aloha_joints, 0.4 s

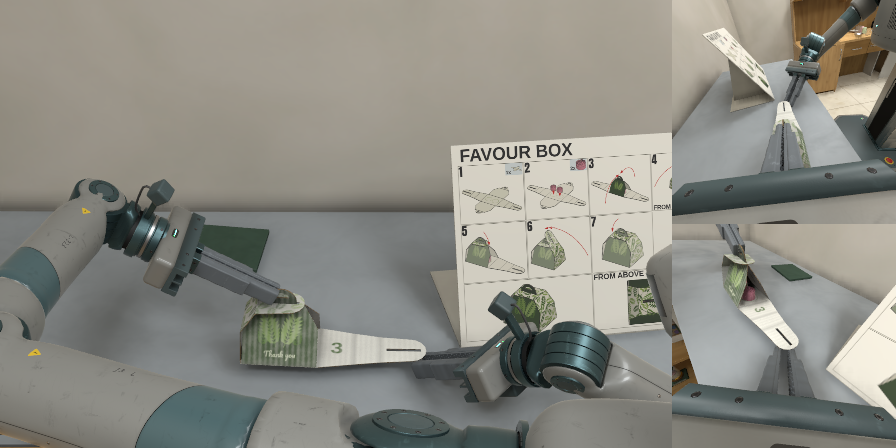R joints 49 4 -69 112 -154 70 31, 533 252 19, 43 70 -58, 85 -52 0, 13. L joints 61 83 -65 82 -31 81 -91, 521 479 124, 13 -87 -47, -99 -15 -1, 2. Torso joints 611. Camera -381 216 862, 82 15 -55, 19 -98 2
[1.066, 1.446, -1.142, 1.436, -0.538, 1.419, -1.591, 0.01, 0.850, 0.068, -1.201, 1.959, -2.694, 1.219, 0.535, 0.10, 0.611]

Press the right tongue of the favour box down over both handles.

[1.026, 1.435, -1.156, 1.420, -0.531, 1.398, -1.642, 0.00, 0.879, 0.038, -1.195, 1.927, -2.662, 1.209, 0.514, 0.10, 0.611]
